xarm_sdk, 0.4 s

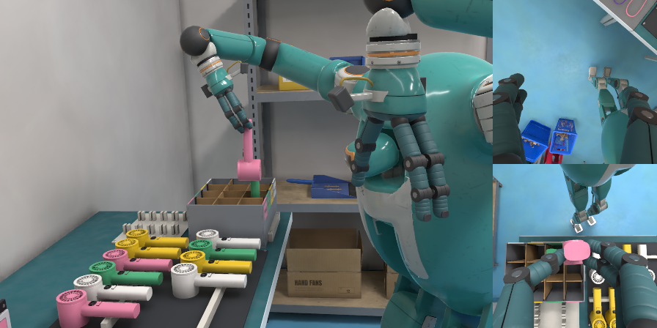R 308 -320 306, -41 25 -88, 46 89 4, 21, tips 0 -18 144, 12 22 147, -12 18 146. L 359 357 316, 0 0 -100, 0 -100 0, 126, tips 0 75 145, 12 -74 147, -12 -74 147. Base. Camera 720 868 497, -32 -92 -23, -94 34 -5
right.set_servo_cartesian([307.8, -320.3, 305.6, 177.1, -28.5, 154.0])
right.set_gripper_position(140)
right.move_thumb(0.0, -18.3, 144.2)
right.move_index(11.5, 21.7, 146.7)
right.move_middle(-11.5, 17.7, 145.5)
left.set_servo_cartesian([359.5, 357.4, 316.1, 179.9, 0.0, 0.0])
left.set_gripper_position(850)
left.move_thumb(0.0, 75.1, 145.5)
left.move_index(11.5, -74.0, 146.6)
left.move_middle(-11.5, -74.0, 146.6)
base.move(0.0, 0.0, 0.0)

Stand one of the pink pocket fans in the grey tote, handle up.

right.set_servo_cartesian([308.0, -321.2, 291.9, 177.7, -28.8, 152.7])
right.set_gripper_position(42)
right.move_thumb(0.0, 2.7, 135.2)
right.move_index(11.5, -0.4, 137.6)
right.move_middle(-11.5, 2.6, 139.5)
left.set_servo_cartesian([359.1, 357.3, 316.2, 179.9, 0.0, 0.0])
base.move(0.1, 0.1, 0.0)
